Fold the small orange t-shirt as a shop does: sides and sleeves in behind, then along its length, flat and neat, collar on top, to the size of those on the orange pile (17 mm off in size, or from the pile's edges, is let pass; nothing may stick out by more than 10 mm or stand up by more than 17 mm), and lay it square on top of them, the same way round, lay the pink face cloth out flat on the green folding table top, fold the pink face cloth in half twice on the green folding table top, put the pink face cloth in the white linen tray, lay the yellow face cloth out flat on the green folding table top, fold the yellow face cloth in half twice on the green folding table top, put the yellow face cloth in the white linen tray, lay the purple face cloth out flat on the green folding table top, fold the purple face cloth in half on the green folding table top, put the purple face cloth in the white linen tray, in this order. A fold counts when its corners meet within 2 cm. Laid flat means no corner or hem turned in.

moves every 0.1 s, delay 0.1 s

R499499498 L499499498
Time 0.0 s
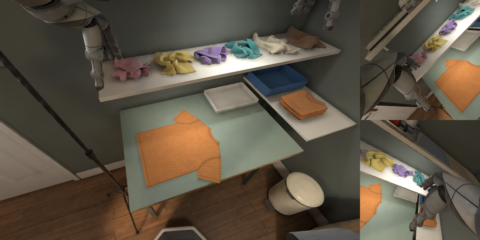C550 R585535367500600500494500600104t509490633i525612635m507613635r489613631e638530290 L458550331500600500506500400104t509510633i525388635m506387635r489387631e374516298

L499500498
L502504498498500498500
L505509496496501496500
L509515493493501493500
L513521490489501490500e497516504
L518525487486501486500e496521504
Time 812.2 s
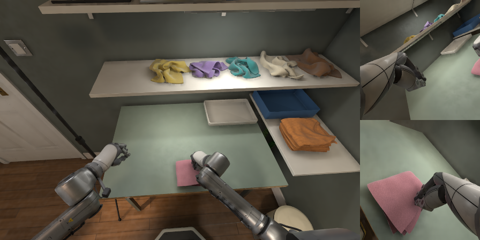C550 R521699335503600494452507587000t518546634i524555636m507552634r489551631e584645246 L439656332518587546468550419000t517457635i525447635m507446635r488445631e377624214

Rt501510496 Lt501489496i499503498m500502499
R499501497t501510496 Lt501488496
Rt501510496 Lt501489496
Rt501510496 Lt501489497
Rt501510497 Lt501490497
Rt501510497 Lt501490497
Rt501510497 Lt501492498i499502499m499500500
R500496498t500507497i499494498m499500500r500502500 Lt501492498
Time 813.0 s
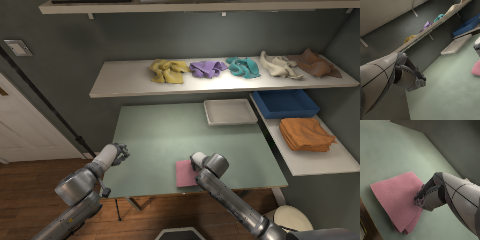C550 R520699334503600494452507587000t518546634i525555636m507552634r489551631e583645245 L439656332518587546468550419000t517456635i524447635m507447634r488445631e377624214

R500487498t499498499i500503500m500508501r500509500
R500479499t498487500i500509499m500516502r500517501 Lt501492497i500502499
R500473500t497484501i500516500m500513501r500520501 Lt501493497i500501499m501500500
R502475499501500500500i500514500m500512500r500512500 Lt501493497
R505481497502499501500r500505499 Lt501490497i499503499m500501500
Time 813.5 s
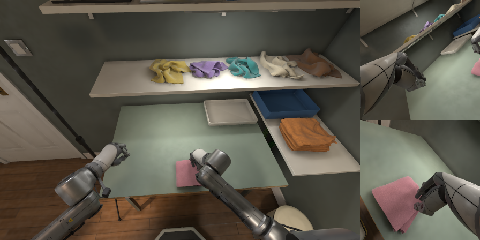C550 R520691334503600494452506587013t516536634i525564635m506566636r488567632e584645246 L439656332518587546468550419000t517457635i525447635m506447635r488445631e377624214

R510486495504498503500 Lt501488496i499504498m500502499
R515489493508497505500t500499500 Lt501488496
R521491490511495507500 Lt501490497i499503498m500501499
R524492487513494508500 Lt501491497
R525493486514494509500 Lt501490497
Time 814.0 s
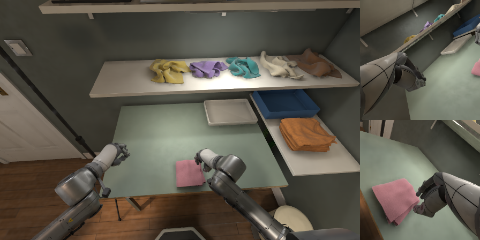C550 R527683331494600508446490584027t515530634i525572635m506572635r488572631e594642237 L439656332518587546468550419000t517456635i524447635m506447634r488445631e377624214

R525496485514494510500 Lt501489497
R522498486513494510500 Lt501489496i499504498
R519499486512494510500 Lt501491497i500503499
R516501486511494510500 Lt501492497
R514503486511495509500 Lt501491497m500501500
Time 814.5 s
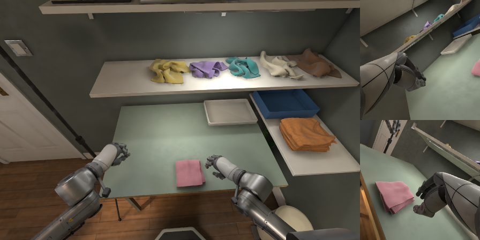C550 R538681324475592530442461571027t515529634i525572635m506572635r488572631e610631221 L439656332518587546468550419000t517456635i525447635m506447634r488445631e377624214

R513504485510495509500 Lt501492497
R512506484510495509500 Lt501492498i499502499
R511508483510495510500 Lt501492498
R510509483509495510500 Lt501492498
R509510484508496509500 Lt501495498i499501499m500499500
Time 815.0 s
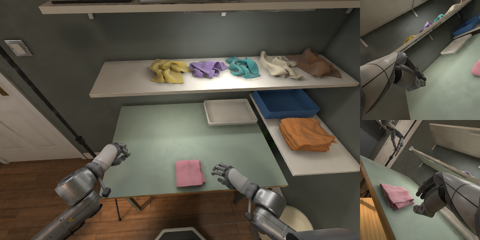C550 R543683317457579543444439556027t515529634i525572635m506572635r488572631e620622216 L439656332518587546468550419000t517456635i525447635m506447635r488445631e377624214

R508510485508496508500 Li500501499
R505509487506496507500 Lt501493498m500501500
R504507490504497505500 Lt501489496i499504498m500502499
R502504494503498503500 Lt501491497i499502498m500501499
R500502497 Lt501493498i499501499
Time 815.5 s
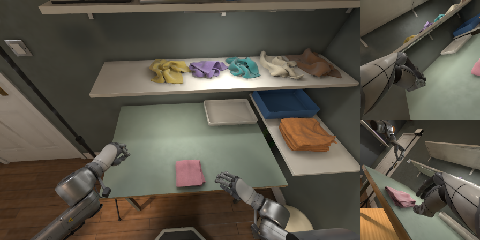C550 R546687311445567549450426545027t515529634i525572635m506572635r488572631e624620219 L439656332518587546468550419000t517456634i525447635m506447635r488445631e377624214

Lt501490497i499503499m500501500
Lt501489496i499504498
Lt501489496i499503498
Lt501491497
Lt501491497
R500499498 Lt501490497
Lt501490497
Lt501490497
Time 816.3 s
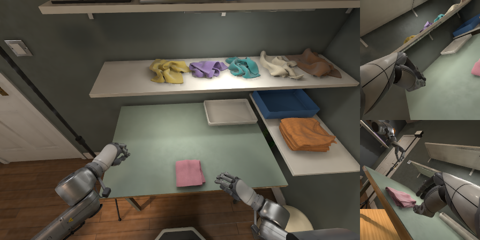C550 R546688310444567549450426544027t515529634i525572635m506572635r488572631e624620219 L439656332518587546468550419000t517456634i524447635m507447635r488445631e377624214

Lt501491497
Lt501491497
Lt501491497
Lt501491497
Lt501491497
Lt501491497
Lt501491497
Lt501491497
Lt501491497
Lt501491497
Lt501491497
Lt501490497
Lt501490497
Lt501491497
Lt501491497i500502498
Lt501491497
Lt501491497
Lt501492498i499502499m500500499
Lt501493498
Lt501492498
Lt501491497m500501500
Lt501490497i500503499
Lt501491497
Lt501493498i500502499
Lt501494498i499501499m499500500
Lt500495498
Lt501494498
Lt501491497i499503499m500501500
Lt501488496i499504498m501502499
Lt501489496
Lt501490496i499503498m500501499
Lt501490497
Lt501488496i499504498
Lt501487496i500502499
L503501500499498500500t500494498i501496501m500495501r500495501
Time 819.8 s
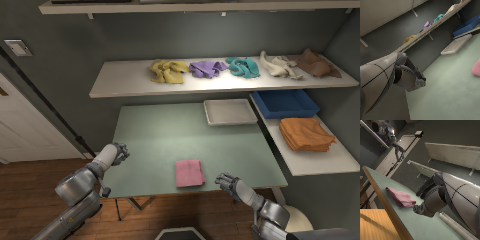C550 R546688310444567549450426544027t515529634i525572635m506572635r488572631e624620219 L439656332518587546468550419000t517456634i524447635m506447634r488445631e377624214

L508504502496496501500t497515502i503477504m501478504r500481503e505507510
L514506504493493502500t494538501i502457502m501458503r500461501e511512517
L519508506491490503500t493542499i502457499m500461500r500460499e520518521
L521510506490489503500i499471496r500474497e526522523
L521510506490489503500i498487496m499489498
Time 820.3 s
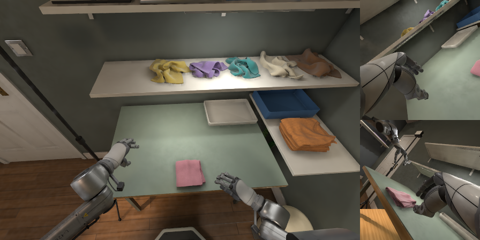C550 R546688310444567549450426544027t515529634i525572635m506572635r488572631e624620219 L445660334510592538478539411071t511493635i527406638m507405637r488403633e382629220

L521509506490489502500i499495498
L521509505490489502500
L521509505490489502500
L521509505491489501500
L520509505491489500500
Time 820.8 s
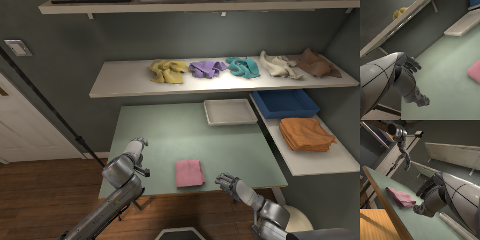C550 R546688310444567549450426544027t515529634i525572635m506572635r488572631e624620219 L455666337502597523495523403085t510500634i525398635m506398636r488398631e401641233

L519509504491490500500
L519509504492490500500
L519508504492489500500e533506519
L519508503492489499500e527503520
L520508502493490498500e520500522
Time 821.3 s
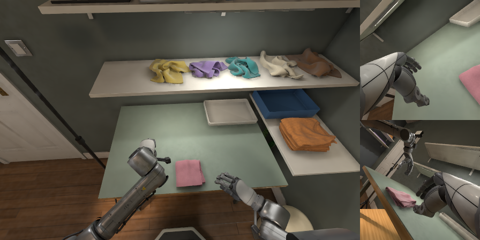C550 R546688310444567549450426544027t515529634i525572635m506572635r488572631e624620219 L466671339499600506516506401085t510500634i525398635m506398636r488398631e420646242

L520508501493489498500e516498524
L520507502492488497500e517497525
L522505502492486496500e525498521
L523504502491485495500e534499516
L524504502491485495500e538498513
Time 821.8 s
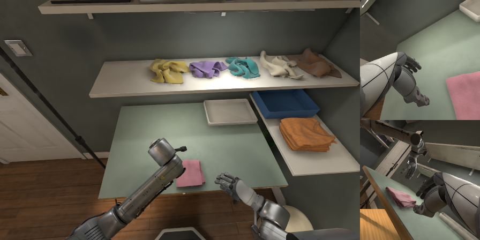C550 R546688310444567549450426544027t515529634i525572635m506572635r488572631e624620219 L480676340506599490540489409085t510500634i525398635m506398636r488398631e432646254

L524505501491485495500e534496513
L522505501492485495500e524494516
L520505502493485495500e517493518
L517506502494486495500e513493517
L515507500494488496500e509494515
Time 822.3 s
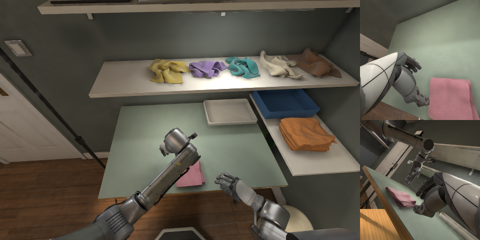C550 R546688310444567549450426544027t515529634i525572635m506572635r488572631e623620219 L493679341521595479562470428085t510500634i525398635m506398636r488398631e447643262

L512508500495491497500e503495513
L509510500497494497500e498496512
L504514499498496498500e492497509
L500518499e492498506
L499520500e495500502
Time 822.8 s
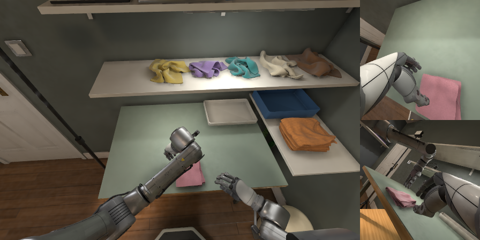C550 R546688310444567549450426544027t515529634i525572635m506572635r488572631e623620218 L498686341528593475570462439085t510500634i525398635m506398636r488398631e447641268

L499520499
L499517499
L499513499
L500509499
L499506499
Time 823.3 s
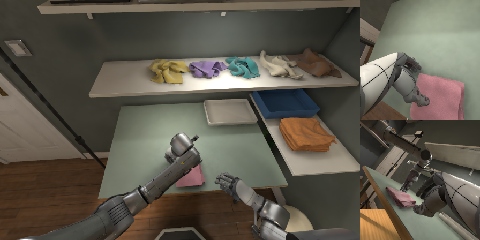C550 R546688310444567549450426544027t515529634i525572635m506572635r488572631e623620218 L498696341528593475570462439085t510500634i525398635m506398636r488398631e446641268

L500503498
L502500496e497499503
L504499495e495498505
L505499494e497498504
L507499492e500500501
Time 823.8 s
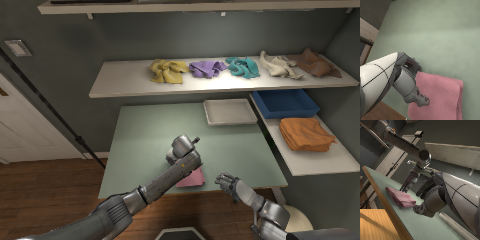C550 R546688310444567549450426544027t515529634i525572635m506572635r488572631e623620218 L500697339528593475570462439085t510500634i525398635m506398636r488398631e445641269

R499499499 L508499491
L508499492
L507499492
L506500492
L506499493e500499502
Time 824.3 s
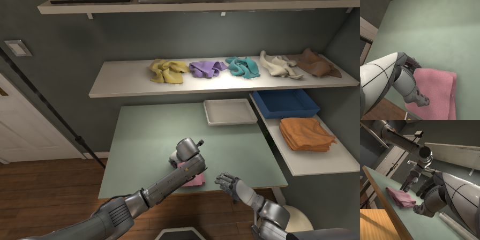C550 R546687310444567549450426544027t515529634i525572635m506572635r488572631e623620218 L504697336528593475570462439085t510500634i525398635m506398636r488398631e447641268

L504499496e498498505
hold
hold
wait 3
L498499498
hold
